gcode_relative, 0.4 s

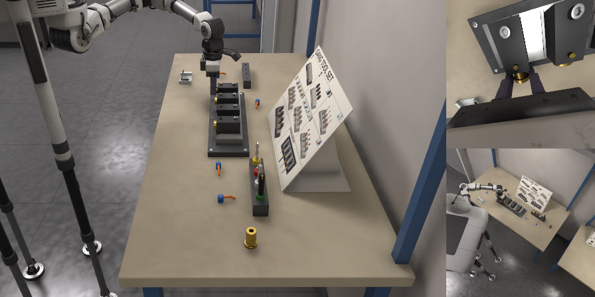R 672 -157 937, 0 1 -100, -44 -90 -1, 31. Base. Camera 122 -1378 1610, 35 74 -57, 90 -44 0

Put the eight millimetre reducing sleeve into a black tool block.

G91 G1 X0.3 Y-0.2 Z-0.8 A0.0 B0.0 C0.0 S44.2
